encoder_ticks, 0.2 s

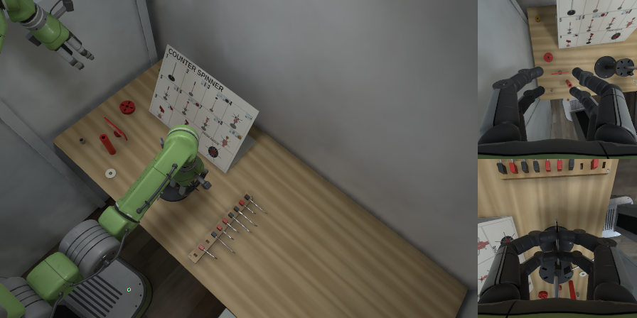R joints 5 1 62 45 125 138 -49, 549 -248 1008, -1 -4 -100, -99 15 1, 0, tips 18 -7 130, 18 7 131, -18 8 130, -18 -7 131. L joints 0 13 82 36 128 144 -159, 624 178 1236, 33 -8 -94, -26 -97 0, 44, tips 18 30 147, 18 -30 146, -18 -30 146, -18 30 146. Torso joints 832. Base. Camera 299 -499 1938, 40 17 -90, 54 -84 8
2104,2058,2750,2556,3475,3613,1488,0,18,-7,130,18,7,131,-18,8,130,-18,-7,131,2050,2195,2978,2454,3507,3687,234,44,18,30,147,18,-30,146,-18,-30,146,-18,30,146,832,0,0,2048

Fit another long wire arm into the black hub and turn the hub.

2082,2091,2736,2528,3459,3620,1502,1,18,-1,126,18,-6,121,-18,-5,121,-18,6,122,2050,2192,2982,2455,3506,3689,233,44,18,30,146,18,-30,146,-18,-30,147,-18,30,147,832,0,0,2048
